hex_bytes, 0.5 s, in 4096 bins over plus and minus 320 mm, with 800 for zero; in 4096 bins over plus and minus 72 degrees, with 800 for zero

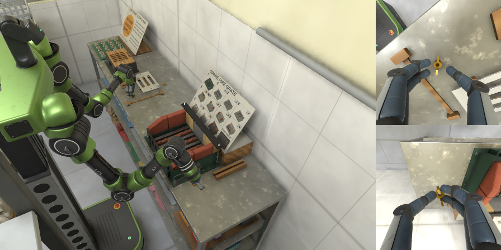R 48 1012 646, 24 96 17, -57 0 82, 8, tips 0 -12 144, 12 12 146, -12 13 146. L -393 1216 1529, -1 100 -5, 15 5 99, 30, tips 0 24 146, 12 -23 147, -12 -23 147. Base. Camera 1247, 1 71 70, 100 -1 0

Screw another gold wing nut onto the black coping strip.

800800800800800800FFF8008008008008008008008008007FF804863800800800DB78007C97F280082C7F680082D7F6800800800
